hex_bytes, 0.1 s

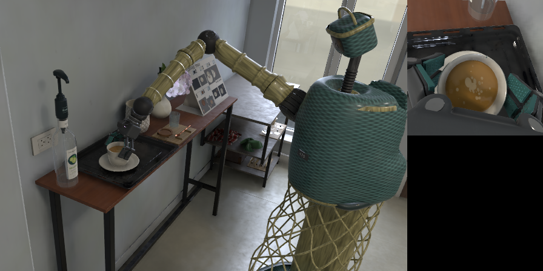R -302 809 1372, -44 82 -36, -63 0 78, 112. Base. Camera 1878, 4 45 89, 100 -10 0

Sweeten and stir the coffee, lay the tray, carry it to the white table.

7DF8037C8800800800000800800800
